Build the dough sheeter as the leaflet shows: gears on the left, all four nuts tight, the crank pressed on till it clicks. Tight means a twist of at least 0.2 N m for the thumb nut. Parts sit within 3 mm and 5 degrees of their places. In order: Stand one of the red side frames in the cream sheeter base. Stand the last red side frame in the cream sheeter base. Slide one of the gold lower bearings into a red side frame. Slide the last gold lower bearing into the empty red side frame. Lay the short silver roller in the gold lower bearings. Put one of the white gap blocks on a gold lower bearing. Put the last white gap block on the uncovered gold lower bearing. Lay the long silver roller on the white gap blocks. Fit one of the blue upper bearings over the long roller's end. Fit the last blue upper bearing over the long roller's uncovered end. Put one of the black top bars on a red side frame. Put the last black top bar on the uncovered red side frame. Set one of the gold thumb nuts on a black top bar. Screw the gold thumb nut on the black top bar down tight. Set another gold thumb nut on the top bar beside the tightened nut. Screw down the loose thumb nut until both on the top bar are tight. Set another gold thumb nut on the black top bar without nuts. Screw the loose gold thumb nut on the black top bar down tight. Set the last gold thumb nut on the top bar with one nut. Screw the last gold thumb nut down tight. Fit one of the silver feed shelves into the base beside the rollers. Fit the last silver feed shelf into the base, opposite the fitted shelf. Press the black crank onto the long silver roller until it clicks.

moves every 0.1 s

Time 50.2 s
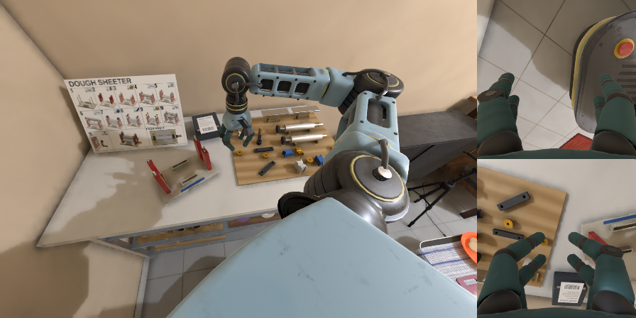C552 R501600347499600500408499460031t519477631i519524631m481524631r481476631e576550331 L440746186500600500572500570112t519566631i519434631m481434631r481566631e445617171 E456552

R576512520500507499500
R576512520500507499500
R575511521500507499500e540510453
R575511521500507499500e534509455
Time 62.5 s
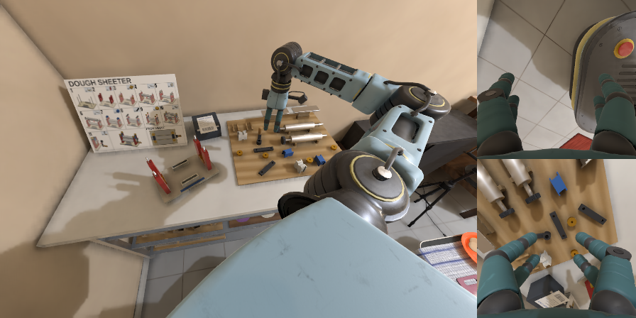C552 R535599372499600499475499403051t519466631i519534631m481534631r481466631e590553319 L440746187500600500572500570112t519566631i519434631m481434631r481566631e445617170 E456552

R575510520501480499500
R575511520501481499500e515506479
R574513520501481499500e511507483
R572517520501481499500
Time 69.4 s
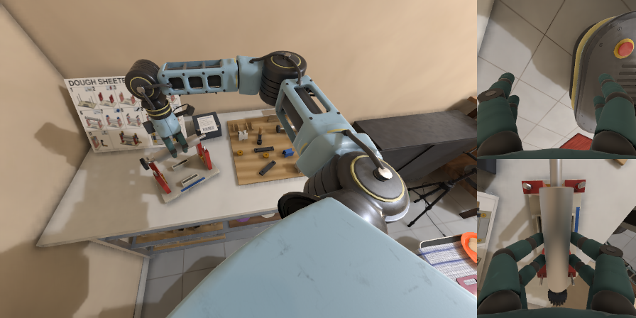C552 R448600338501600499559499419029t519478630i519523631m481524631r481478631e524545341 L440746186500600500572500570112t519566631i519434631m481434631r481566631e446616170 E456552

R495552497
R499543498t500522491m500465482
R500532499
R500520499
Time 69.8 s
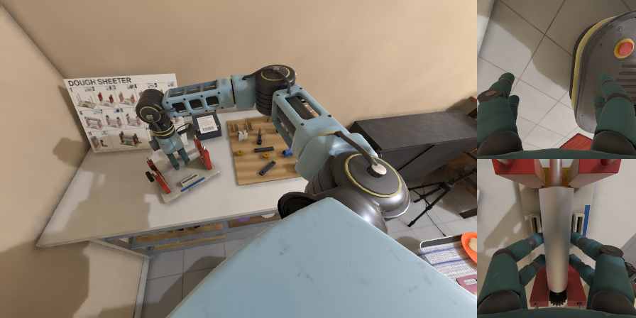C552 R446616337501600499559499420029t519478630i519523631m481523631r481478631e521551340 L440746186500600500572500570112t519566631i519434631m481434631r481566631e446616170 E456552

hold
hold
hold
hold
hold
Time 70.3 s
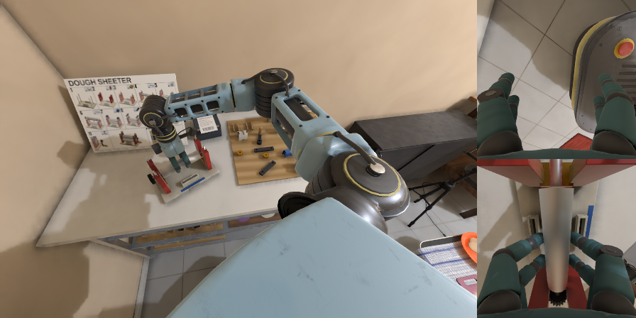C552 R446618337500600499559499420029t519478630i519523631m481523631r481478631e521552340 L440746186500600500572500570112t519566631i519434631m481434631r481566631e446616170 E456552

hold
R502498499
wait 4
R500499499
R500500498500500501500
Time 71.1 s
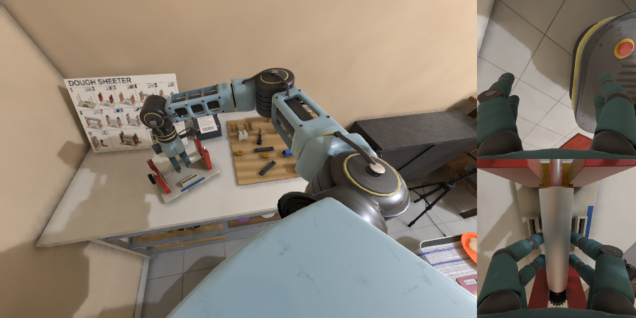C552 R446619337500600499559499420029t519478630i519523631m481523631r481478631e521552341 L440746186500600500572500570112t519566631i519434631m481434631r481566631e446616170 E456552

R499501497
R500502497
R500503498
R501503499
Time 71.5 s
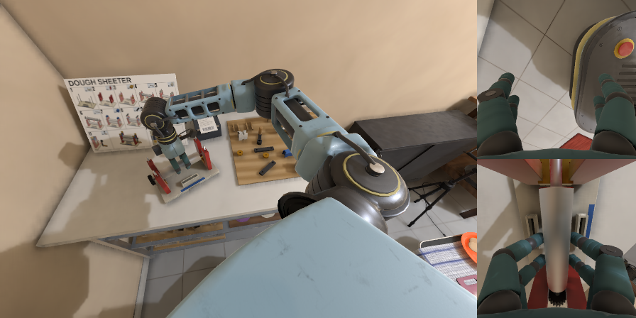C552 R445620337499600499559500420029t519478630i519523631m481523630r481478631e521553341 L440746186500600500572500570112t519566631i519434631m481434631r481566631e446616170 E456552

R501503499
hold
R501501499500500500500
hold
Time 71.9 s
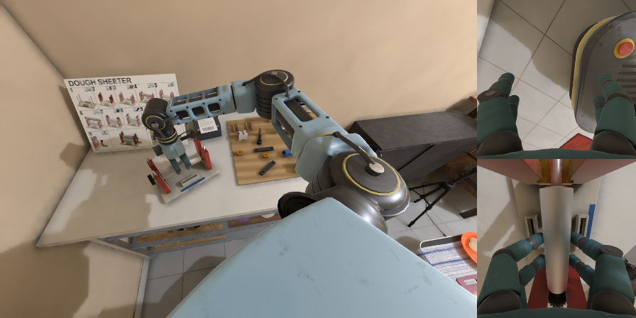C552 R445620337499600499559500419029t519478630i519523631m481523630r481478631e521553341 L440746186500600500572500570112t519566631i519434631m481434631r481566631e446616170 E456552

R501498499500500500500
Rt500522492i500464481
hold
hold
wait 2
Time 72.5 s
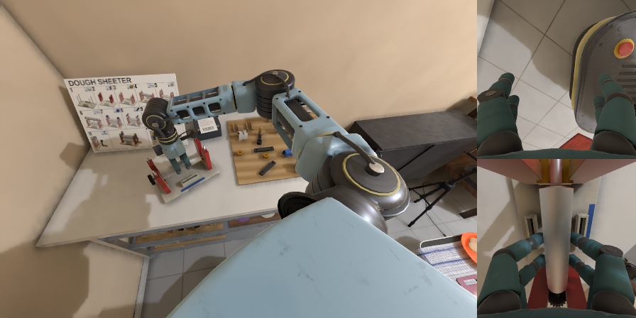C552 R446620337499600499559500419029t519478630i519523631m481523630r481478631e522553341 L440746186500600500572500570112t519566631i519434631m481434631r481566631e446616170 E456552

hold
R501497500
R502495501
R502494501
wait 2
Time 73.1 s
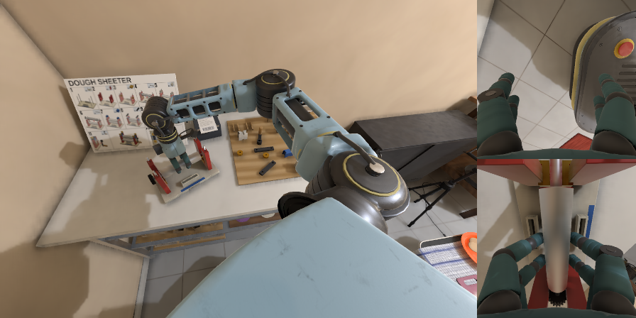C552 R446619337499600499559500419029t519478630i519523631m481523630r481478631e522553341 L440746186500600500572500570112t519566631i519434631m481434631r481566631e446616170 E456552

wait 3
R501499499
R501499499500500499500
R501501499
R501502499
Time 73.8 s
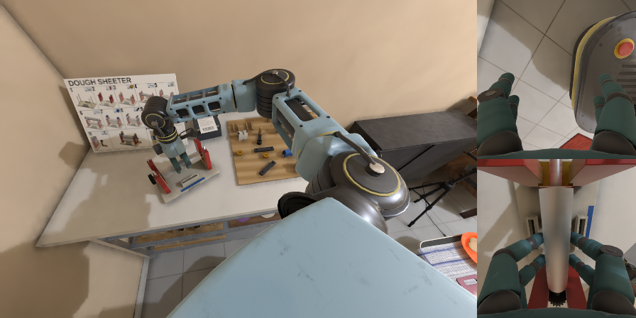C552 R446619337500600499559499419029t519478630i519523631m481523630r481478631e522553341 L440746186500600500572500570112t519566631i519434631m481434631r481566631e446616170 E456552

R501503499
R501503499
hold
hold
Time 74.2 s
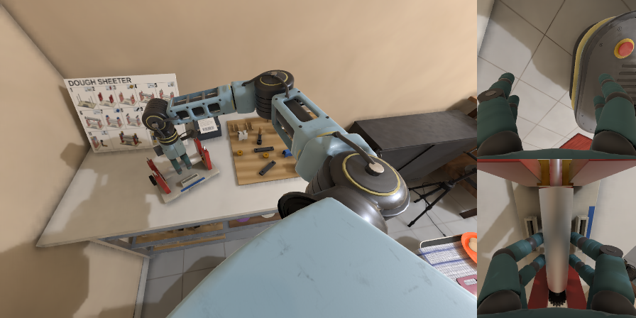C552 R446621337500600499559499419029t519478630i519523631m481523630r481478631e522553341 L440746186500600500572500570112t519566631i519434631m481434631r481566631e446616170 E456552

hold
hold
R501504499
R501510499
R501510499
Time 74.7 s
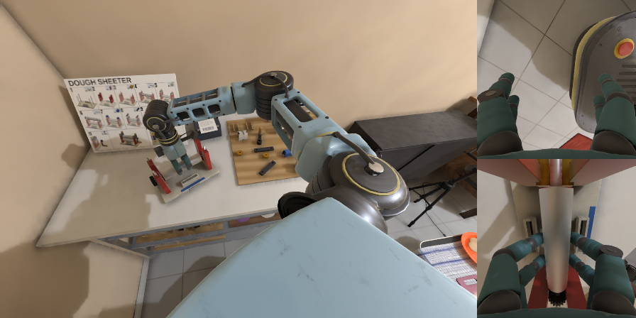C552 R446622337500600499559499419029t519478630i519523631m481523630r481478631e521554341 L440746186500600500572500570112t519566631i519434631m481434631r481566631e446616170 E456552

hold
hold
hold
R501501500t500516495i500472488m500473488r500527488
Rt500506498i500490497m500490497r500510497
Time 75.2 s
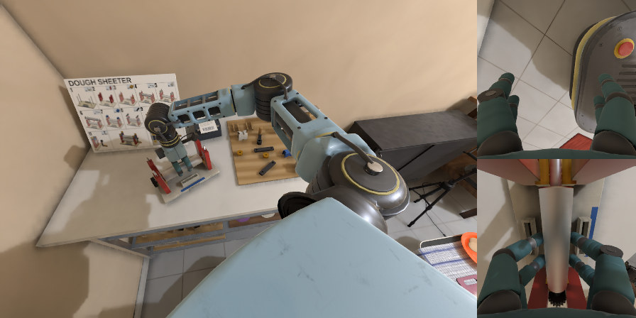C552 R446624337500600499559499419029t519478630i519523631m481523630r481478631e521555341 L440746186500600500572500570112t519566631i519434631m481434631r481566631e446616170 E456552

Rt500499500i500501500m500501500r500499500
R501498499t500497500i500503500m500503500r500497500
R501485500t500495500i500505500m500505500r500495500
R501468500t500494500i500506500m500506500r500493500
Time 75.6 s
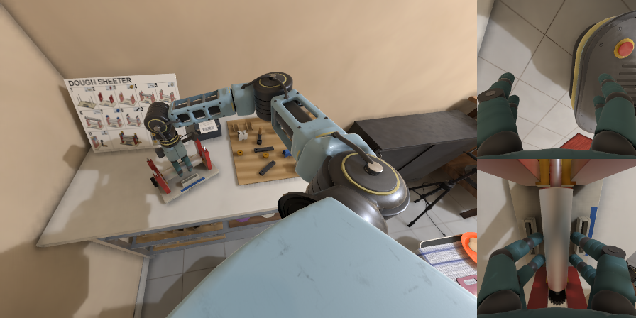C552 R446622337500600499559499419038t519473630i519528631m481528631r481474631e521554341 L440746186500600500572500570112t519566631i519434631m481434631r481566631e446617170 E456552

R503450500500501500500i500504500m500504500
R506438501500503500500r500497500
R512432503500505500500
R520433506500507500500
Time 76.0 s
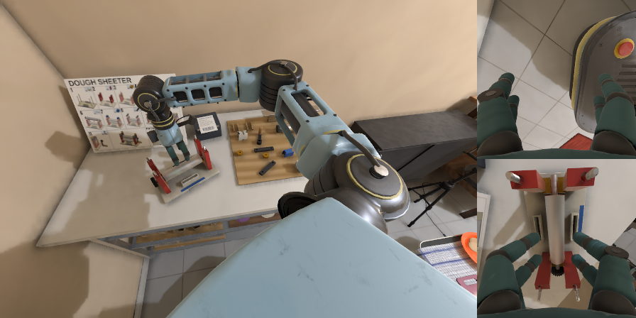C552 R448604338499600499557500418044t519470630i519530631m481530630r481470631e524548341 L440746186500600500572500570112t519566631i519434631m481434631r481566631e446617170 E456552

R534449511500508500500
R548468517500508499500t500503500i500497500m500497500r500503500
R558491523500509499500t500505500i500491499m500491499r500509499
R562507528500509499500t500502500i500497500m500497500r500503500
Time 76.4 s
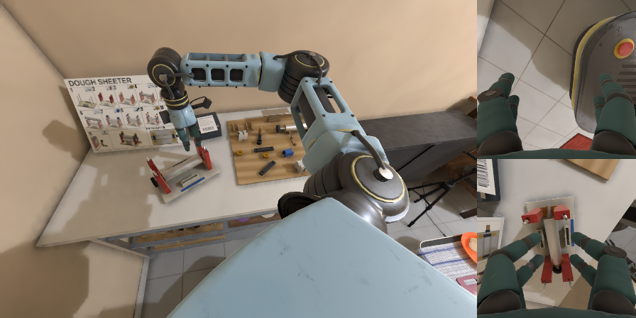C552 R462594343499600500549500413036t519473630i519526630m481526630r481474631e536544342 L440746186500600500572500570112t519566631i519434631m481434631r481566631e446617170 E456552

R562517533500509499500t500508499i500488498m500489498r500512498e556509497
R560521537500509499500t500500501i500502501m500502501r500498501e552509494
R557522541500509499500t500498501e548507491
R554523544500509499500
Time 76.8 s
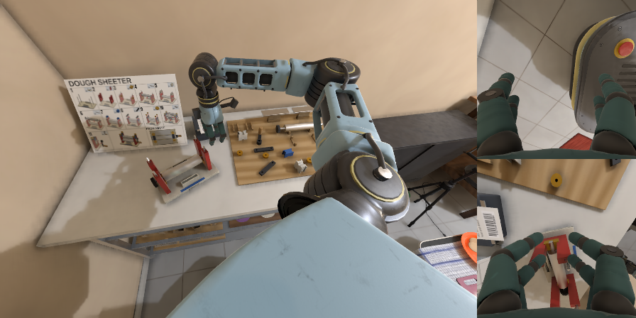C552 R480600355499600499540500408035t519474631i519525631m481526631r481475631e554547341 L440746186500600500572500570112t519566631i519434631m481434631r481566631e445617170 E456552

R550523548501509499500r500497500
R547523551501509499500i500501500
R543522555501509499500
R539522557501509499500
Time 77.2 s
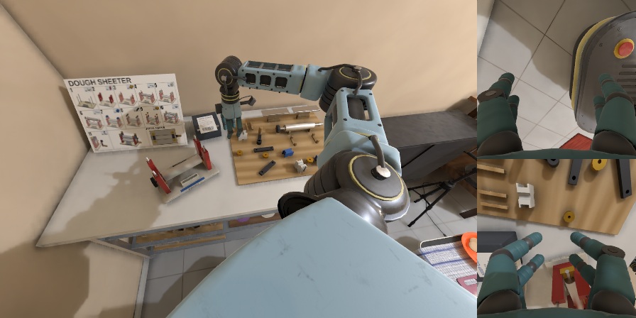C552 R494608371500600499531499405037t519473631i519527631m481527631r481473631e563549338 L440746186500600500572500570112t519566631i519434631m481434631r481566631e445616170 E456552

R533522557501508499500
R528523553501507500500
R521527541501506500500
R514530527
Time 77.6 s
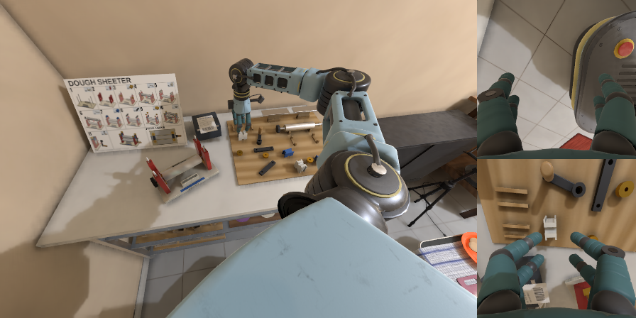C552 R502614386500600499525499403037t519473631i519527631m481527631r481473631e562552338 L440746186500600500572500570112t519566631i519434631m481434631r481566631e445616170 E456552

R507523514
R503513506
R501505501
hold
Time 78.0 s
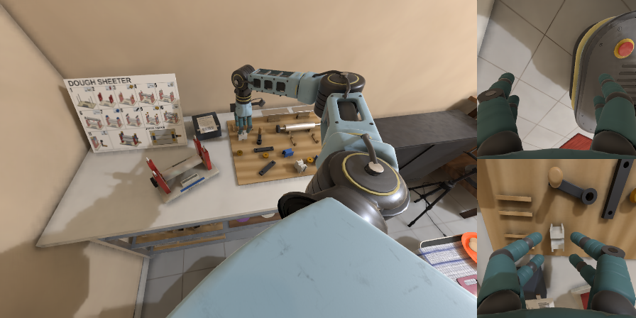C552 R504620390500600499523500403037t519473631i519527631m481527631r481473631e560553339 L440746186500600500572500570112t519566631i519434631m481434631r481566631e445616170 E456552

R500500499501500500500
R500499499
R500500499
R500508498500498500500
R499517497500496500500
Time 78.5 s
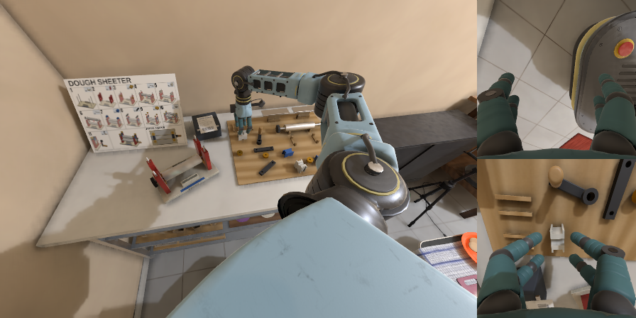C552 R504622390500600500524500403037t519473631i519527631m481527631r481473631e560553339 L440746186500600500572500570112t519566631i519434631m481434631r481566631e445616170 E456552

R499521497
R500520498t500505500i500495500m500495500r500505500
R500513498501499500500
Rt500505500i500495500m500495500r500505500
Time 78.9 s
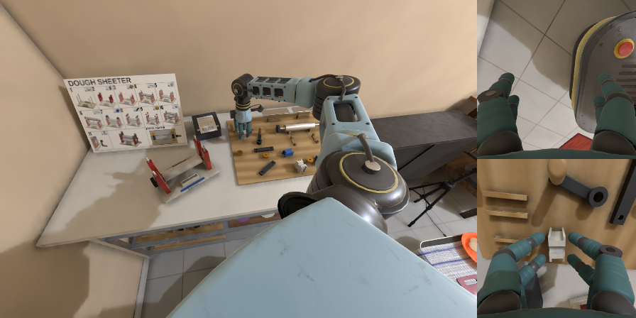C552 R504628389500600500526500404029t519477631i519523631m481523631r481477631e559555339 L440746186500600500572500570112t519566631i519434631m481434631r481566631e445616170 E456552

Rt500505500i500495500m500495500r500505500
R500500499t500505500i500495500m500495500r500505500
Rt500505500i500495500m500495500r500505500
Rt500505500i500495500m500495500r500505500
Rt500501500i500499500m500499500r500501500
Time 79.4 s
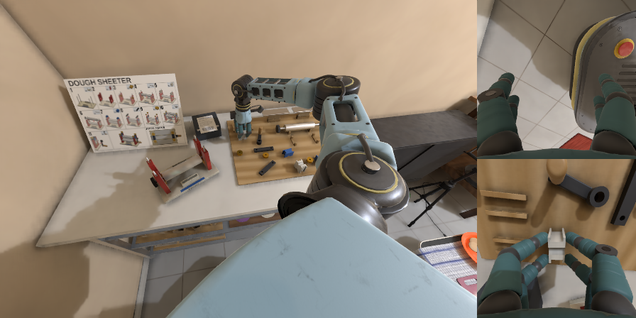C552 R504628389500600501526500404020t519483632i519519632m481518632r481482631e559555339 L440746186500600500572500570112t519566631i519434631m481434631r481566631e445616170 E456552

Rt500504498i500493498m500494498r500505498
Rt500507497i500488495m500489496r500510496
Rt500509496i500485494m500486495r500513495
R500496499
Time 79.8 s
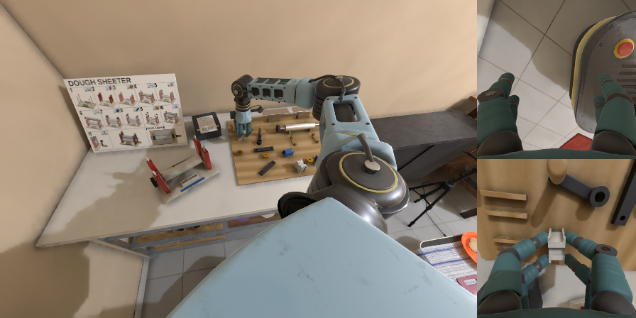C552 R504628389500600501526500404018t519483631i519517631m481517631r481483631e559555339 L440746186500600500572500570112t519566631i519434631m481434631r481566631e445616170 E456552

R499482498
R497465496500501500500
R492448492500505500500
R486438486500511500500e501482499
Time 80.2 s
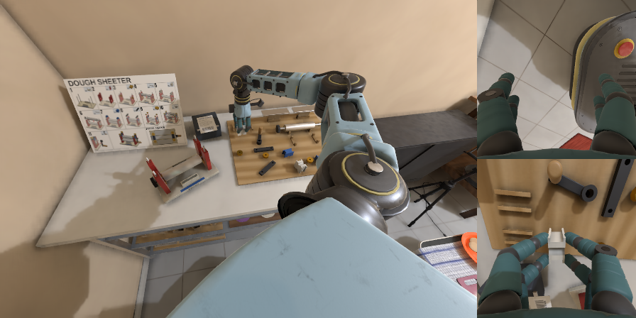C552 R503618388500600501524501403018t519483630i519517631m481517631r481483631e561553339 L440746186500600500572500570112t519566631i519434631m481434631r481566631e445616170 E456552

R476437478500517500500
R467440470500521500500
R458451462499523500500
R452461456499524500500
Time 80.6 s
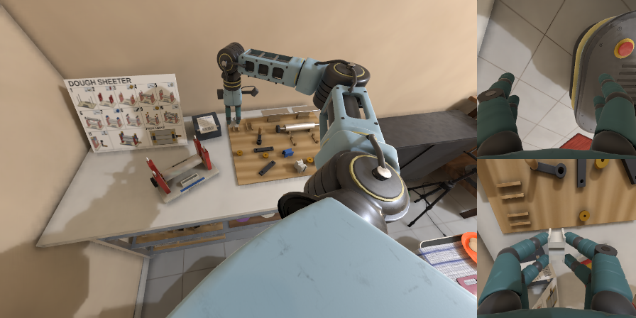C552 R492600380500600501502501400018t519483630i519517631m481517631r481483631e559548339 L440746186500600500572500570112t519566631i519434631m481434631r481566631e445617170 E456552

R447472452499524500500
R444479450499525500500
R442484448499525500500e459488506
R442486448499525500500
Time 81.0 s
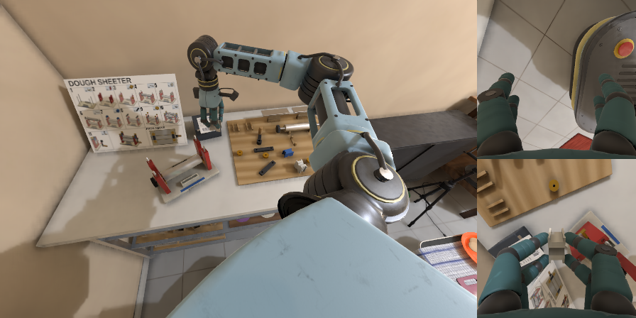C552 R475593365501600501476501403018t519483630i519517631m481517631r481483631e549545341 L440746186500600500572500570112t519566631i519434631m481434631r481566631e445617170 E456552

R442487448500524500500
R442487447499524500500
R442488447499524500500
R442488447499525501500
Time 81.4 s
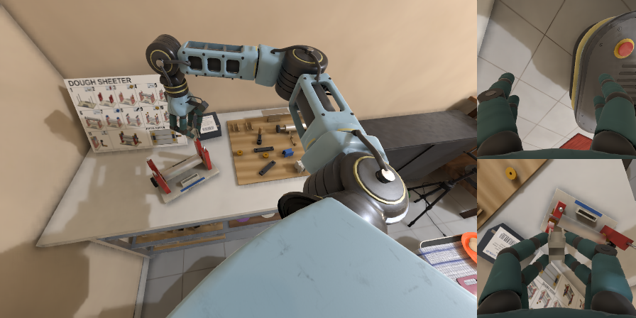C552 R457590349501600500452501412018t519483630i519517631m481517631r481483631e534542342 L440746186500600500572500570112t519566631i519434631m481434631r481566631e446616170 E456552

R442488448500525501500
R442488448500525501500
R443494449500524501500
R446502452500523501500
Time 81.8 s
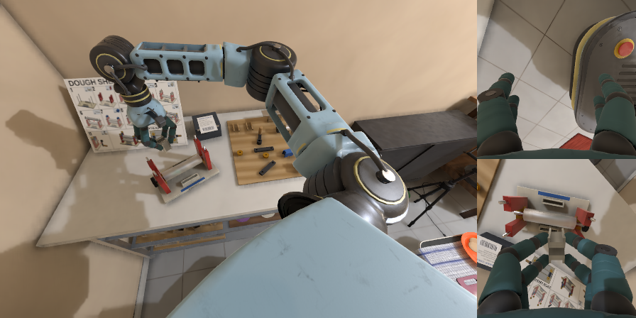C552 R439587333501600501430501428018t519483630i519517631m481517631r481483631e516539338 L440746186500600500572500570112t519566631i519434631m481434631r481566631e446616170 E456552

R456516460500519501500
R468528471500515501500
R482533482e481510492
R491531491
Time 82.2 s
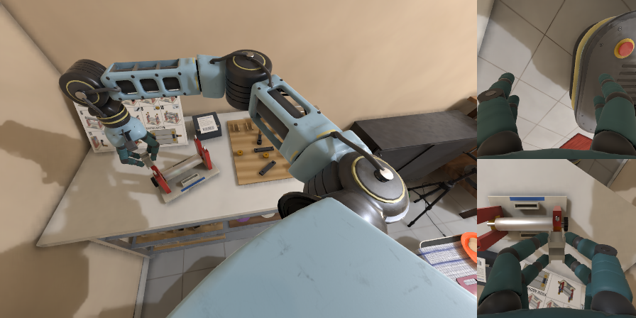C552 R429595325502600501420502440018t519483630i519517631m481517631r481483631e505541333 L440746187500600500572500570112t519566631i519434631m481434631r481566631e446617170 E456552

R497521496
hold
hold
hold
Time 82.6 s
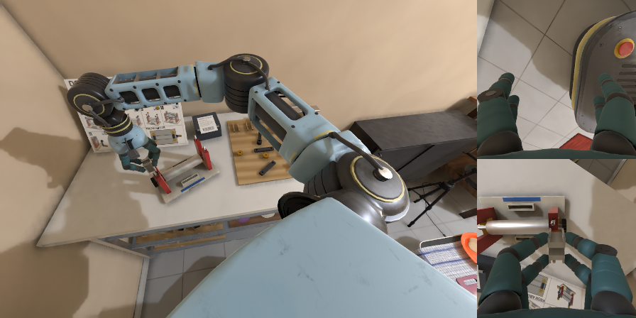C552 R428599324501600500420501441018t519483630i519517631m481517631r481483631e503543333 L440746186500600500572500570112t519566631i519434631m481434631r481566631e446617170 E456552

R501500500
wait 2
Rt500507498m500487495
R502500500
R504501502499499501500
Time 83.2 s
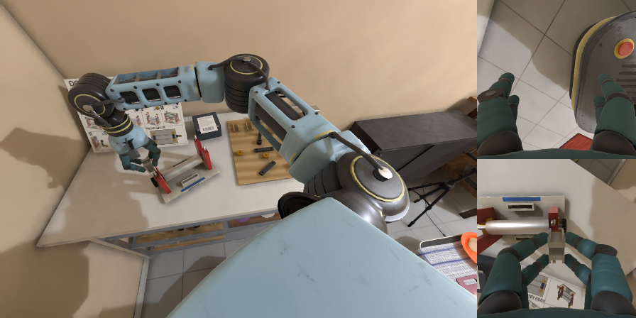C552 R428599324501600500420501441018t519483631i519517631m481517631r481483631e504543333 L440746186500600500572500570112t519566631i519434631m481434631r481566631e446617170 E456552

R505502503
R504503502
R503504501
R501504500
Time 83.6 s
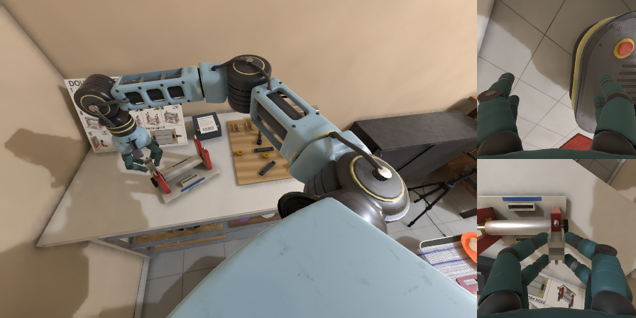C552 R429600325500600499420500440018t519483631i519517631m481517631r481483631e505543333 L440746186500600500572500570112t519566631i519434631m481434631r481566631e446617170 E456552

R501504500
hold
hold
hold
hold
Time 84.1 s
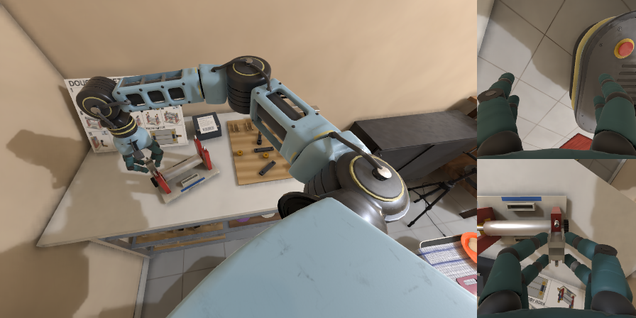C552 R429601325500600499420500440018t519483631i519517631m481517631r481483631e505544334 L440746186500600500572500570112t519566631i519434631m481434631r481566631e446617170 E456552

R501513500
R501526500
R501535500
R501535499
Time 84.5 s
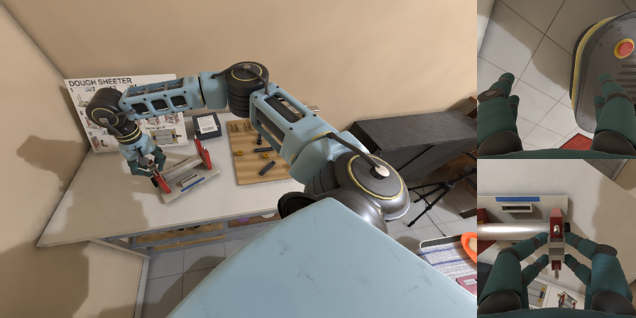C552 R429609325500600499420500440018t519483631i519517631m481517631r481483631e505546334 L440746187500600500572500570112t519566631i519434631m481434631r481566631e446617170 E456552

R501530500
R501523500
R501514500
hold
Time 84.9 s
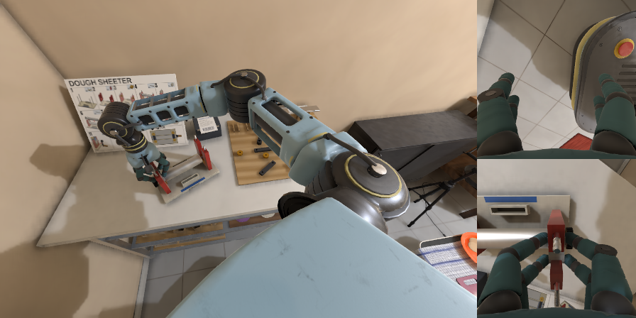C552 R429616325500600499420500440018t519483631i519517631m481517631r481483631e504550334 L440746187500600500572500570112t519566631i519434631m481434631r481566631e446617170 E456552

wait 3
Rt500504499i500493498m500493498r500506498
Rt500499500i500500501m500501500r500499500
Rt500498500i500502500m500502500r500498500
R501498500t500496500i500504500m500504500r500496500
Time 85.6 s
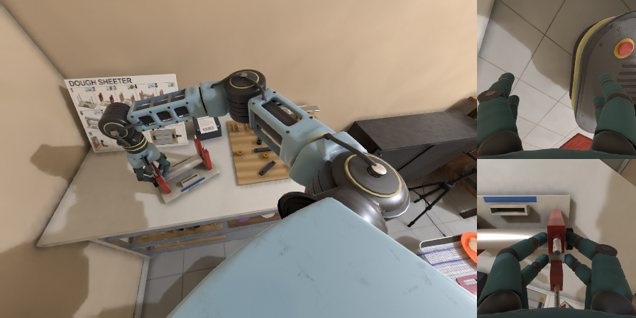C552 R429616325500600499420500440021t519481631i519519632m481519631r481481631e504550334 L440746187500600500572500570112t519566631i519434631m481434631r481566631e446617170 E456552

R501485500t500495500i500506499m500505500r500495500
R501469499m500505500
R503450499i500503500m500503500
R507442500t500499500i500501500
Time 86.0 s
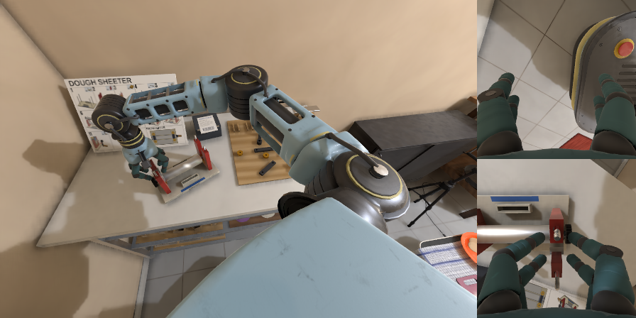C552 R429611325500600500420500440030t519477631i519524631m481523631r481477631e505547334 L440746186500600500572500570112t519566631i519434631m481434631r481566631e446617170 E456552

R525452503500501500500
R544471506500502500500t500496500i500503500m500503500r500497500
R561490508500503500500
R569501510500504499500r500497500
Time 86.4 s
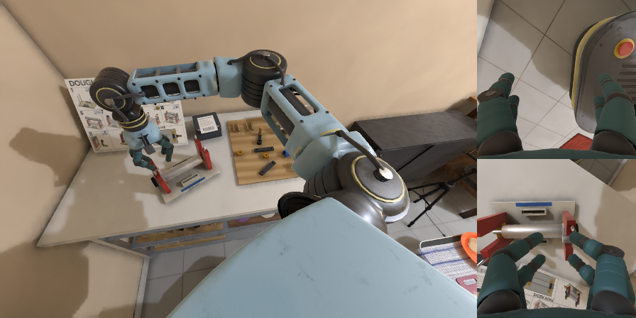C552 R439597326499600500419499441036t519474631i519526631m481526631r481474631e516542338 L440746187500600500572500570112t519566631i519434631m481434631r481566631e446617170 E456552

R573507510499505499500
R573509509499505499500
R573510509499505499500
R573511509500505499500
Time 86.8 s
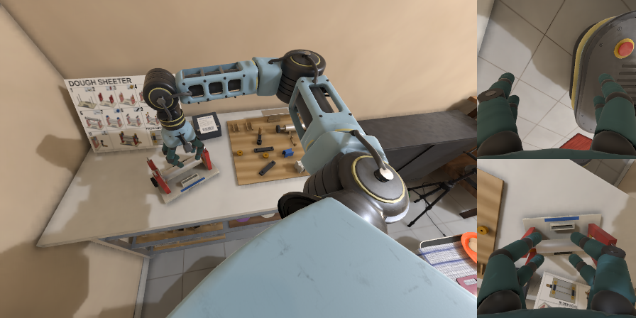C552 R458599329499600500417499445038t519473631i519527631m481527631r481473631e537544342 L440746186500600500572500570112t519566631i519434631m481434631r481566631e446617170 E456552

R574511509500505499500
R574511509500504499500
R573511509499504498500
R573511509499505498500
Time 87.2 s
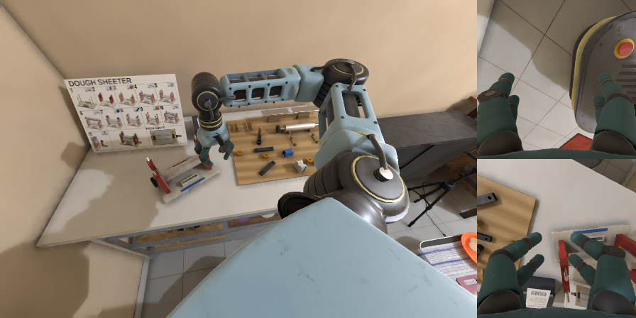C552 R484603333498600500414499449038t519473631i519527631m481527631r481473631e560548339 L440746186500600500572500570112t519566631i519434631m481434631r481566631e445617170 E456552

R572511508499505498500
R573510508500505499500
R573510508500504499500
R573510509500505499500e560516443
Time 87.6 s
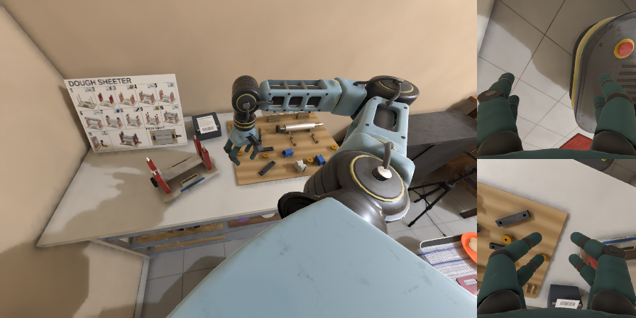C552 R503605335499600500412499453038t519473631i519527631m481527631r481473631e582552327 L440746186500600500572500570112t519566631i519434631m481434631r481566631e445617170 E456552

R573510509500505499500e552516440
R572510509500505499500e547515436
R572511508500504499500e538514435
R573511508500504498500e532510435
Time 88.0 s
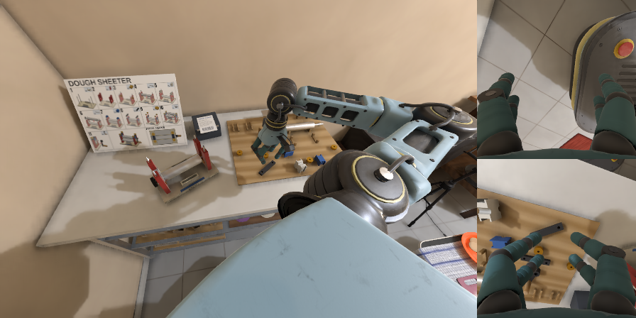C552 R528609339498600500409498458038t519473631i519527631m481527631r481473631e598556307 L440746187500600500572500570112t519566631i519434631m481434631r481566631e445616170 E456552

R573511509500505498500e524507439
R572510509500505498500e518505443
R570510509500504499500e513503448
R564511508500504499500e508504457
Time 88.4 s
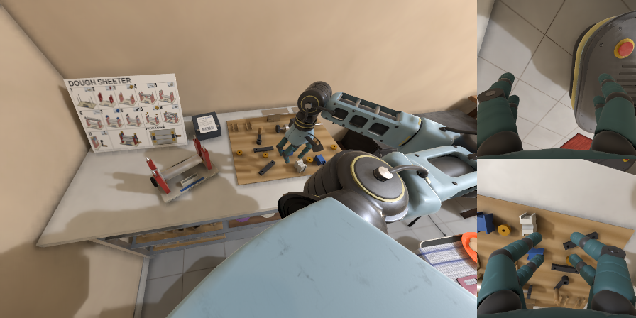C552 R547611342499600499407499462038t519473631i519527631m481527631r481473631e605558289 L440746187500600500572500570112t519566631i519434631m481434631r481566631e445616170 E456552

R548519505
R529526502
R513523501
hold
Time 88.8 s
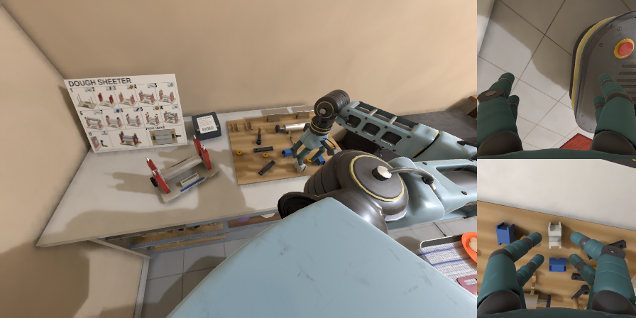C552 R562619344499600499406499465038t519473631i519527631m481527631r481473631e606559281 L440746187500600500572500570112t519566631i519434631m481434631r481566631e445616170 E456552

R501506500501500499500
hold
R500500499
hold
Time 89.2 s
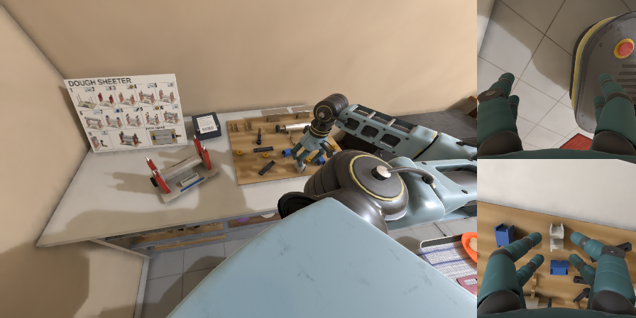C552 R563620344500600500406500465038t519473631i519527631m481527631r481473631e606559281 L440746187500600500572500570112t519566631i519434631m481434631r481566631e445616170 E456552

R500501499
R499509500
R499518500
R499522500
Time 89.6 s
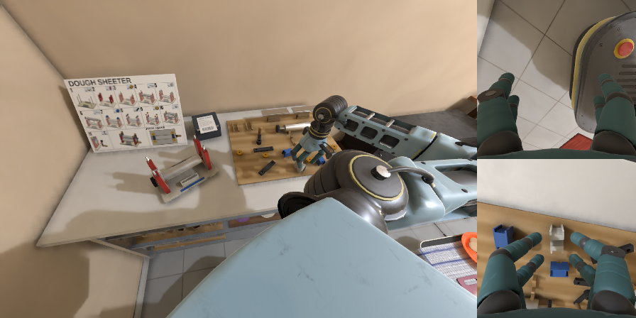C552 R563621344500600500406500465038t519473631i519527631m481527631r481473631e606559281 L440746187500600500572500570112t519566631i519434631m481434631r481566631e445617170 E456552

R499521500t500505500i500495500m500495500r500505500e499502504
R499514499500501499500e499504503
Rt500505500i500495500m500495500r500505500e500502501
Rt500505500i500495500m500495500r500505500
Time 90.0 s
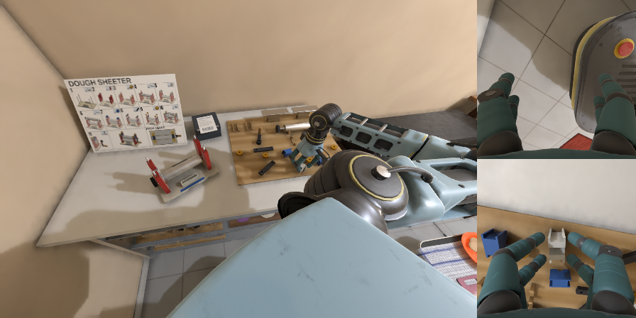C552 R563628344500600500406500466029t519477631i519523631m481522631r481477631e606559282 L440746187500600500572500570112t519566631i519434631m481434631r481566631e445617170 E456552

R499500500500500500500t500505500i500495500m500495500r500505500
Rt500505500i500495500m500495500r500505500
Rt500505500i500495500m500495500r500505500
Rt500501500i500498500m500498500r500501500
